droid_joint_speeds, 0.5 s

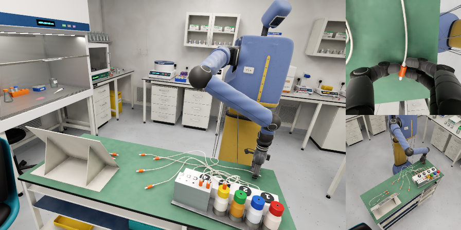R joints 84 7 -118 107 -64 -14 11, 547 102 1, -1 0 -100, -100 7 1, 8, tips 0 -17 157, 15 13 159, -15 14 159. Torso joints 922. Base. Camera 1560 -61 718, -86 -32 -38, -37 93 6

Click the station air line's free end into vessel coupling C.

[0.02, 0.01, 0.02, 0.02, -0.02, 0.01, 0.02, 1.00, 0.000, 0.003, -0.001, 0.000, -0.004, -0.001, 0.000, -0.003, -0.001, 0.000, 0.000, 0.000, 0.000]
